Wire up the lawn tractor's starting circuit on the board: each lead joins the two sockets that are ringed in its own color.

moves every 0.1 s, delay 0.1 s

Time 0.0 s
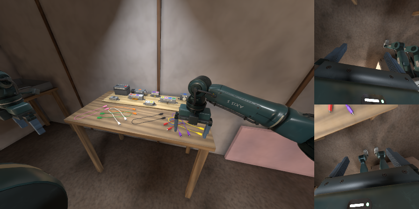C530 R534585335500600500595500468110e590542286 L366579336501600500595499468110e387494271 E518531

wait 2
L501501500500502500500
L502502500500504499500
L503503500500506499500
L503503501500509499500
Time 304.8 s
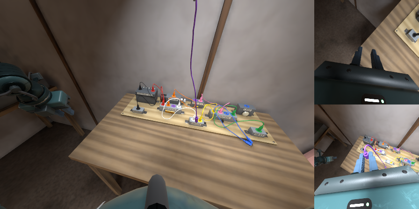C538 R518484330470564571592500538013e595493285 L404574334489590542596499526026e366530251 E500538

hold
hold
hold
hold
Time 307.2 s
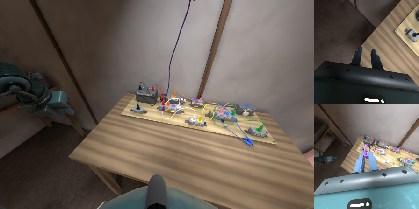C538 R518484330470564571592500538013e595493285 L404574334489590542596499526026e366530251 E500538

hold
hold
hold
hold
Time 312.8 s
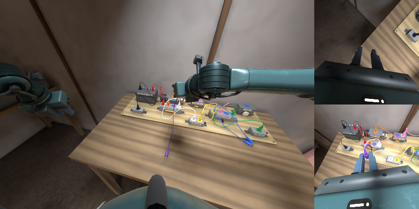C538 R525560353486564576598500518013e605523295 L404574334489590542596499526026e366530251 E500538

R530515544501504500500
R530515543500504500500
R530515543500504500500
R530515544501503500500
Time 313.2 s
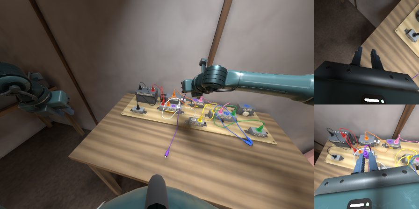C538 R538567372491563577599500512013e608528293 L404573334489590542596499526026e366530251 E500538

R530515544501503500500
R529515544501504500500
R529515543500504500500
R529517543500504501500
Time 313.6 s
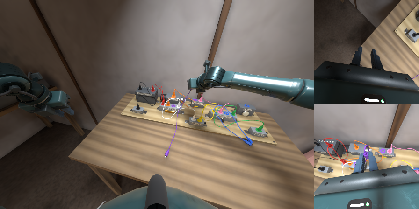C538 R551574391495563578600499507013e607532295 L404573334489590542596499526026e366530251 E500538

R529519541501504501500
R526529533501503500500
R523537523501503500500e489515509
R517538512
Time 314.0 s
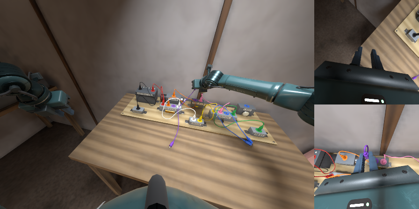C538 R562583405498563578600500503013e602538299 L404573334489590542596500526026e366530251 E500538

R511532504500501500500
R507524500500501500500
R504517500
R502510500
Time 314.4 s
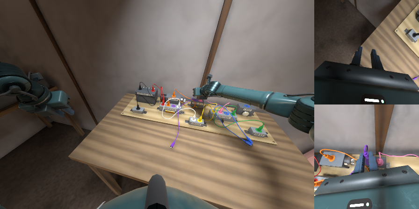C538 R568597408500563578600500500013e600544300 L404574334489590542596500526026e366530251 E500538

R501505500
hold
R500500500
hold
hold
R500500500
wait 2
R500501499
R499504498499500500500
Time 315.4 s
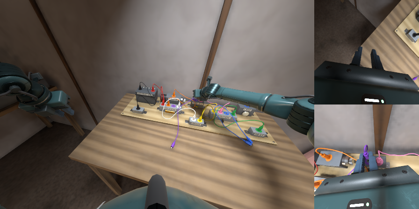C538 R568600408500562578600500500013e600545300 L404574334489590542596499526026e366530251 E500538

R499506498498500500500
R499506498498500500500
R500506498
R500505499
